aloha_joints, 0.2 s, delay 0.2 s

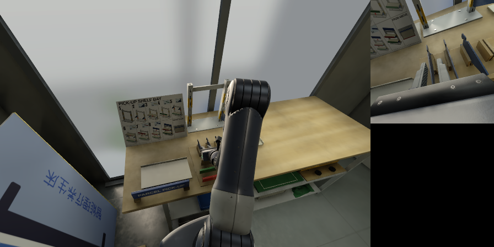R joints 31 48 122 150 48 7, 486 -163 110, 83 -8 -55, -10 -99 -2, 24. Torso joints 578. Base. Camera 19 125 783, 70 -25 -67, -33 -94 0
[0.545, 0.846, 2.123, 2.624, 0.835, 0.127, 0.22, 0.578, 0.000, 0.000, 0.000]

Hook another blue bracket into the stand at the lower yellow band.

[0.504, 0.877, 2.165, 2.715, 0.880, 0.046, 0.22, 0.578, 0.000, 0.000, 0.000]
